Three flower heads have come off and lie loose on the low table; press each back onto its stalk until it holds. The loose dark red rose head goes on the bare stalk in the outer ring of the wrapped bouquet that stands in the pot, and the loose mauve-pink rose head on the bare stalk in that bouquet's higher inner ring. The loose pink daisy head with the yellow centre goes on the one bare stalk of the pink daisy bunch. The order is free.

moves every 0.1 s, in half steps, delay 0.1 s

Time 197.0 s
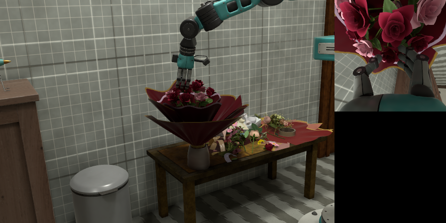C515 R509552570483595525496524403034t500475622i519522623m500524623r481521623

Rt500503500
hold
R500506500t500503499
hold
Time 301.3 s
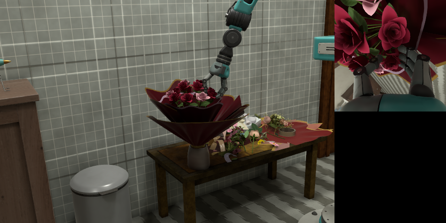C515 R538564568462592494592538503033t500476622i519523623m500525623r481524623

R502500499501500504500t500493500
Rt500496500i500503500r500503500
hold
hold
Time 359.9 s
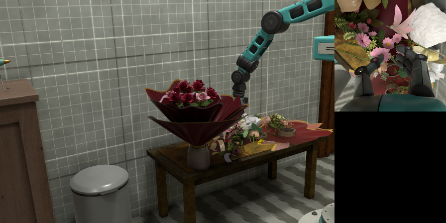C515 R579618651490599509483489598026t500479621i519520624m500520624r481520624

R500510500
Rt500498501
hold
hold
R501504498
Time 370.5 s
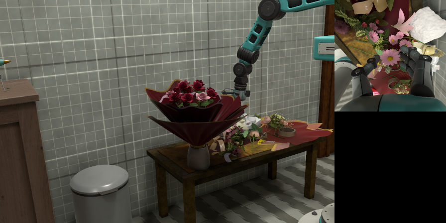C515 R581607646490599510483489598042t500471622i519527623m500529623r481527623

R500518500
R500532500
R500538500
R500538500
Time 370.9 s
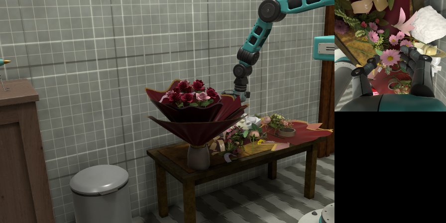C515 R581610646490599509483489598042t500471622i519527623m500529623r481527623

R501534498
R500526500
R500520500
R500516500
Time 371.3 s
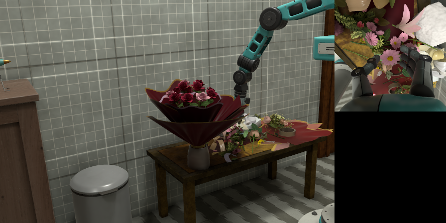C515 R581618646490599509483489598042t500471622i519527623m500529623r481527623

R500512500
R500510500
R500508500
R500506500
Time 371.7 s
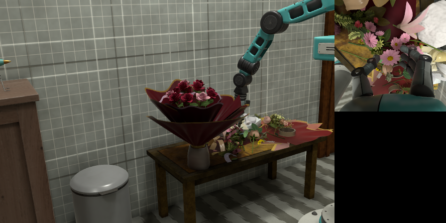C515 R581621646490599509483489598042t500471622i519527623m500529623r481527623

R500504500
R500504500
hold
hold
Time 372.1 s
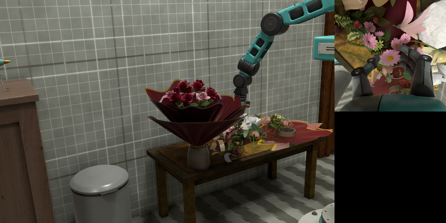C515 R581622646490599510483489598042t500471622i519527623m500528623r481527623

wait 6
Rm500499500
Rt500501500m500499500
Rt500499500m500501500
Ri500501500r500501500
Rt500498500i500502500m500502500r500502500
Rt500498500i500503500m500502500r500503500
Rt500495500i500505500m500505500r500505500
Rt500495500i500505500m500504500r500505500
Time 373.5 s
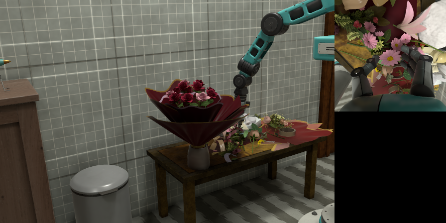C515 R581622646490599510483489598046t500470622i519529623m500531623r481528623

Rm500503500
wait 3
Rr500501501
hold
hold
R500494500
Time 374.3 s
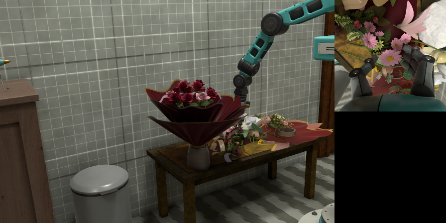C515 R581622646490599510483489598054t500465622i519533623m500534623r481534623

R500488500
R500482500
R499478502
R499486502
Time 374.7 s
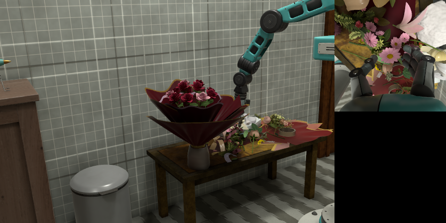C515 R581619646490599510483489598054t500465622i519533623m500534623r481534624

R500496500
hold
hold
R499496502t500504500i500497501m500497500r500497500
R500494506499500502500t500507500i500493501m500493500r500493500
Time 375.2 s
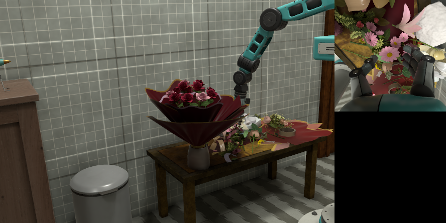C515 R581618646490599510483489598054t500465622i519533623m500534623r481534624

R500494513497500503500t500510500i500490501m500490500r500490500
R499494516496500505500t500512500i500489500m500488500r500488500
R501496519498498508500t500505499i500498499m500498499r500497499
R503500518497498510500t500514496i500493498m500493498r500492498
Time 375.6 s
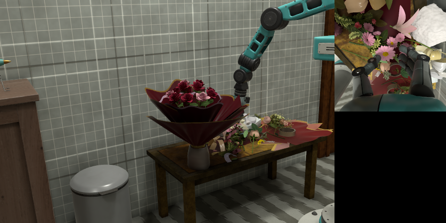C515 R580616648487599508483490598035t500474622i519523624m500524624r481524624

R501504511t500502500i500497500m500497500r500497500
R498506506499500504500t500502500i500499500m500499500r500499500
R498506501t500510498i500494499m500494499r500494499
R500506500t500499501i500499500m500499500r500499500
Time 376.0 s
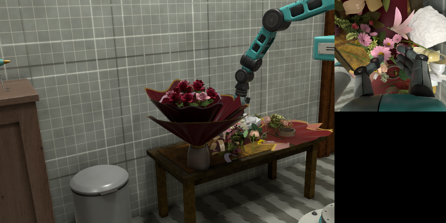C515 R581617651483598506483491598027t500479621i519520623m500521623r481521623

Rt500503500i500498500m500497500r500497500
Rt500496502i500502501m500501501r500502501
Rt500497501
hold
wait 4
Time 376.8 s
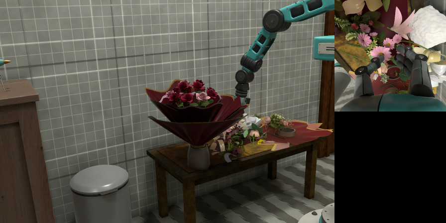C515 R580618651482598506482491598025t500480622i519520623m500520623r481520623

hold
R498502499
R498504499
R498506499
R498506499
R501508498t500499500
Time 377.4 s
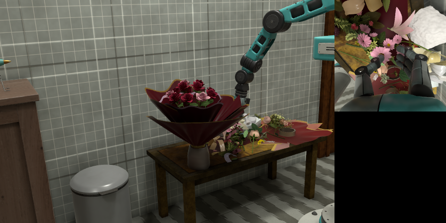C515 R580618651482598506482491598025t500480621i519520623m500520623r481520623

R501508498
R500508500t500498501
hold
hold
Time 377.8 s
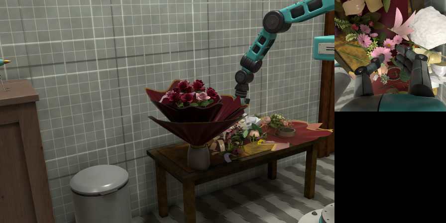C515 R580618651482598506482491598024t500480621i519520623m500520623r481520623

R501510498t500497502
hold
R501512498
Rt500496502
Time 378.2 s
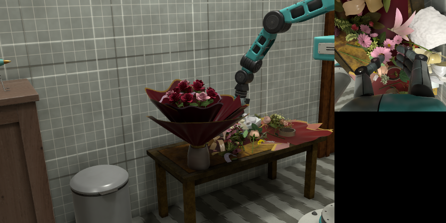C515 R580618651482598506482491598024t500480621i519520623m500520623r481520623

hold
hold
Rt500501500
Rt500502499
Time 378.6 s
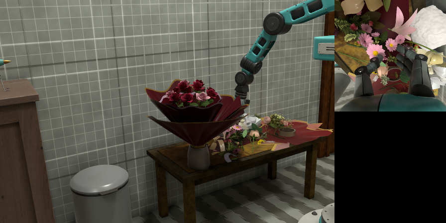C515 R580620650482598506482491598028t500477623i519520623m500520623r481520623

R500500500
R500496500t500498499i500504500m500504500r500503500
R502492501t500494500i500507500m500507500r500507500
R504484499t500490500i500510500m500510500r500510500
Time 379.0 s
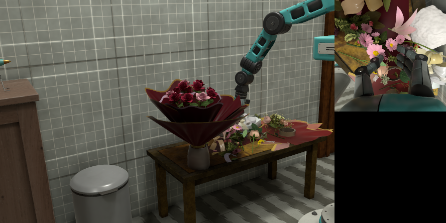C515 R580619650483598506482491598028t500478622i519521623m500521623r481521623

R506478493t500488500i500511500m500511500r500512500
R509476484t500489500i500510500m500510500r500510500
R513478477
R510484480
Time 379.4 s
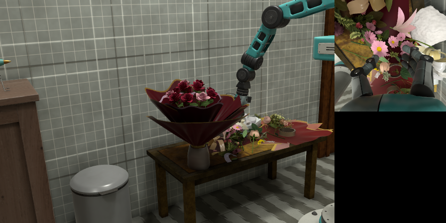C515 R582615648482598506482490598050t500467622i519532623m500532623r481532623

R505494491
R501498498
hold
R500500500
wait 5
R498506493506496495500
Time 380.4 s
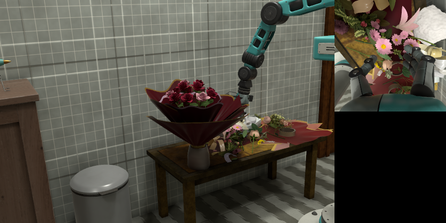C515 R583613646482598506482491598056t500464622i519535623m500535623r481534623

R494512484513490491500
R493516481518486489500
R494518484520486487500
R494518486523484486500
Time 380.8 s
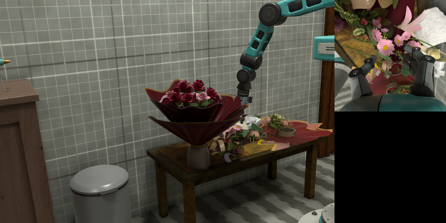C515 R582615643487598513475484596056t500464622i519535623m500535623r481534623

R495520488523484486500
R495520490518488489500
R497518495513492491500
R499516498507494496500
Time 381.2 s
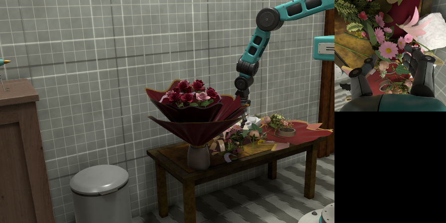C515 R581620641494596528463472589056t500464622i519535623m500535623r481534623

R498516499502498499500
R498516501
R499516502
R501514504
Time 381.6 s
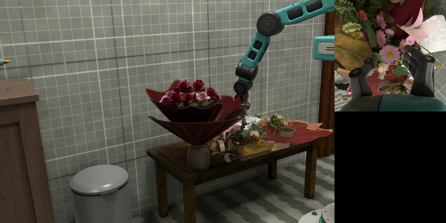C515 R581623641496595531461470587056t500464622i519535623m500535623r481534623

R499510504
hold
R500502500
hold
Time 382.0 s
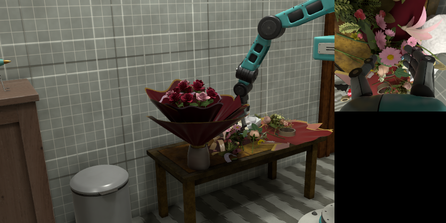C515 R581626642496595531461470587056t500464622i519535623m500535623r481534623

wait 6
Rt500501500i500499500m500499500r500499500
Rt500505500i500495500m500495500r500495500
R498500499
Rt500505500i500495500m500495500r500495500
Rt500505500i500495500m500495500r500495500
Rt500502500i500499500m500499500r500499500
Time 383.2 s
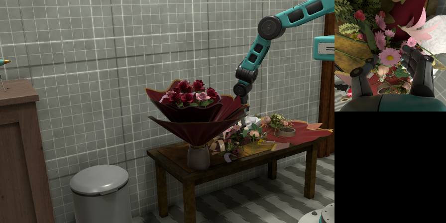C515 R580626642496595531461470587048t500468622i519531623m500531623r481530623

Rt500506499i500498500m500497500r500498500
Rt500508498i500497499m500496499r500497499
Rm500495499
Rt500508499i500496499m500492499r500496499
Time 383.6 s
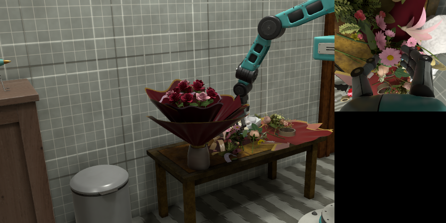C515 R580626642496595530461470587045t500470622i519528623m500530623r481528623

Rt500507499i500496500m500491499r500497500
Rr500497500
Rm500491499
Rm500494499
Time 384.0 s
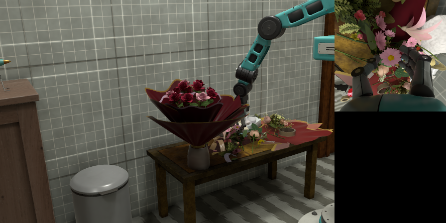C515 R580626642496595531461470587042t500472621i519525623m500530623r481524623

Rt500504500i500499500r500500501
Rt500502500i500501500m500496499r500501500
Rt500501500
Rt500501500m500497500r500501500
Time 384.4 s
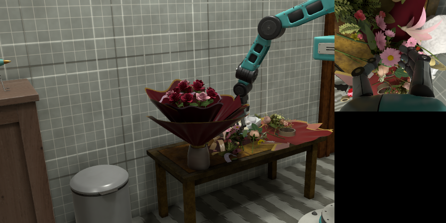C515 R580626642496595531461470587041t500472622i519525623m500529623r481524623

Rr500502500
Rt500501500i500501500
Rt500501500
Rt500501500
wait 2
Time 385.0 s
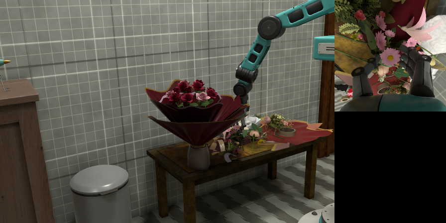C515 R580626642496595531461470587042t500472622i519526623m500528623r481526623

R500492500
R502482499i500499500m500497499r500499500
R502478499497502503500
R503476503492506506500
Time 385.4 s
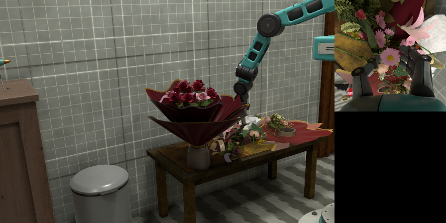C515 R581623641495595530461470587041t500472622i519526623m500528623r481526623

R505474506487508509500
R504472509484510512500m500498500
R505474512483512514500
R507476512482512513500i500501500r500501500
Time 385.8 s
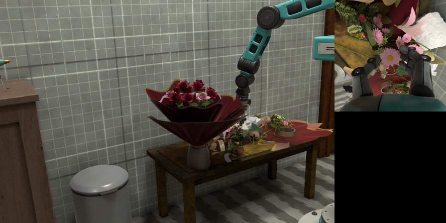C515 R581617643490597521469477592041t500471622i519525623m500528623r481525623

R504478514482512513500t500501500
R504482514482512513500
R504484514484510512500
R505488512487508509500
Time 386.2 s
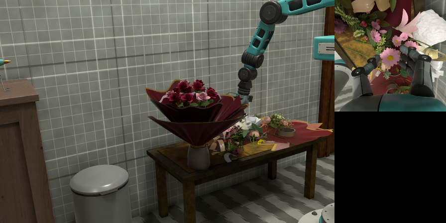C515 R582613645481598509480487597041t500471622i519526623m500528623r481526623

R502494507t500502500i500499500m500497500r500499500
hold
R500500500499500502500
hold
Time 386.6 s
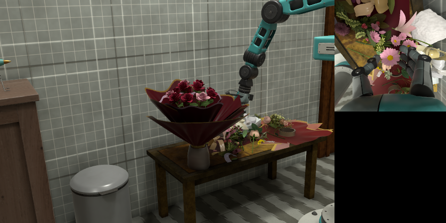C515 R582612646479598506482491598041t500471622i519526623m500528623r481525623

hold
hold
Rm500498499
Rt500501499
Rt500501500i500501500m500498500r500501500
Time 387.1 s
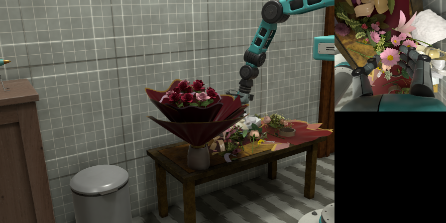C515 R583612646478597505483491598041t500472622i519525623m500527623r481525623

hold
R500502500
R498510501
R498518501
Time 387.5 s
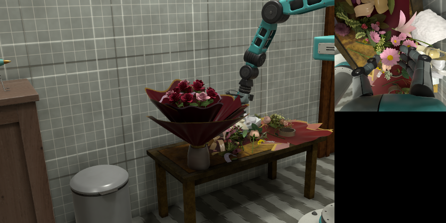C515 R582612647478597505483491598041t500471622i519526623m500528624r481526623

R498522499
R496522501
R496522501
R494518500
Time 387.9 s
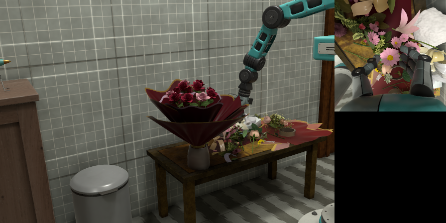C515 R582617647478597505482491598041t500471622i519526623m500527624r481526623

R496512499
hold
hold
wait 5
R500502500
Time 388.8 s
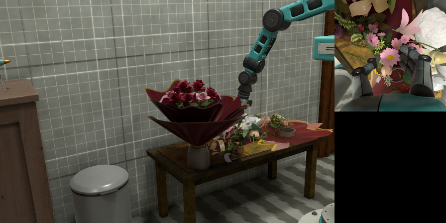C515 R581619647478597505483491598041t500471622i519526623m500527624r481526623

R499504502
R499504502
R500504500
R498506499
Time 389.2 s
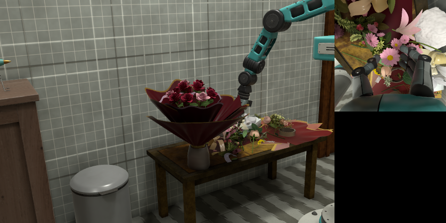C515 R581620647478597505483491598041t500471622i519526623m500527624r481526623

hold
R500504500
hold
R498502499
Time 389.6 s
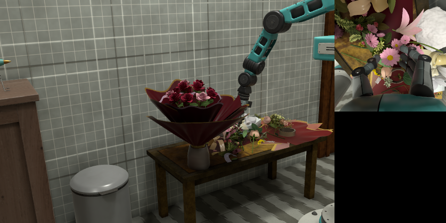C515 R581621647478597505483491598041t500471622i519526623m500527624r481526623

R498502499
R500504500
hold
R500502500
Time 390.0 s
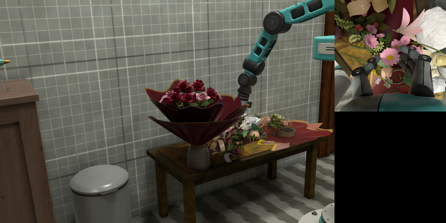C515 R581621647478597505483491598041t500471622i519526623m500528624r481526623

hold
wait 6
Rt500502499i500499500r500499500
Rt500507499i500497500m500495499r500497500
Rt500512497i500494499m500492498r500494499
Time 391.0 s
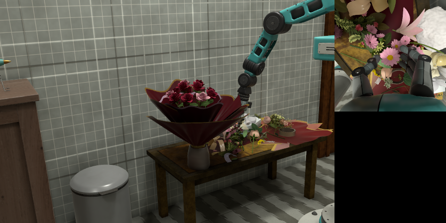C515 R581621647478597505483491598041t500472622i519526623m500528624r481526623

Rt500516496i500493499m500490498r500493499
Rt500513497
Ri500494499m500489498r500496499
Rt500508498i500496499m500492499r500498500
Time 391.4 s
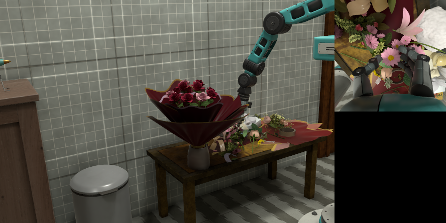C515 R581621647478597505483491598037t500475621i519523623m500527623r481521622

R498502499t500505499i500498500m500493499r500499500
Rt500503499i500499500m500495499r500501500
R500502500t500502499i500500501
R500502500t500497501i500502501m500501501r500503501
